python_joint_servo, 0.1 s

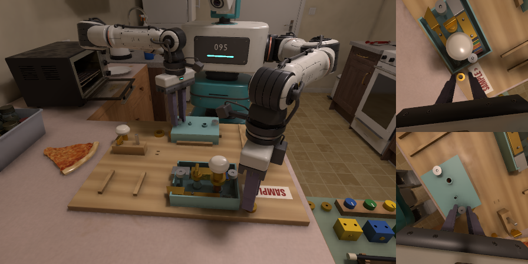R joints 104 36 -92 121 103 -90 23, 355 -111 975, 1 1 -100, 88 -47 0, 28. L joints 98 10 -100 41 101 -90 -74, 624 143 950, 0 0 -100, -97 24 0, 39. Torso joints 342. Base. Camera 968 95 1331, -83 -18 -53, -22 98 0
right.servo_j([1.813, 0.636, -1.598, 2.111, 1.790, -1.563, 0.394])
right.gripper.move(0.028)
left.servo_j([1.702, 0.181, -1.737, 0.723, 1.763, -1.576, -1.286])
left.gripper.move(0.039)
torso.move(0.342)
base.move(0.000, 0.000, 0.000)

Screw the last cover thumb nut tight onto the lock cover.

right.servo_j([1.783, 0.630, -1.569, 2.101, 1.783, -1.591, -0.085])
